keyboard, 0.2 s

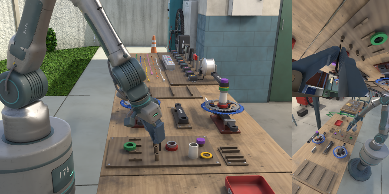R 39 437 888, 35 91 22, -53 0 85, 4. Base. Camera 513, 0 32 95, 100 0 0

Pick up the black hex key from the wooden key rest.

> a3 f1 s2 x4
